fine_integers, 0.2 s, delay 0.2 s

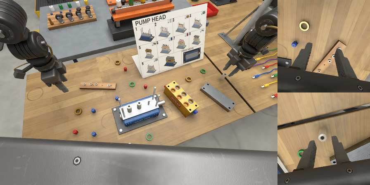R 580 -451 80, 1 0 -100, -92 -39 -1, 34. L 410 341 150, 1 0 -100, 92 39 0, 49. Base. Head 3 60. Camera 116 3 622, 50 2 -87, 5 -100 0
57954,-45124,7986,-26128,17340,-94,3376,41045,34104,15014,17347,26123,8,4854,0,0,0,497,10510

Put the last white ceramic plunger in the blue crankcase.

58348,-45186,4896,-26137,17362,-101,3376,41046,34110,15010,17348,26126,3,4854,-10,-1,5,490,10508
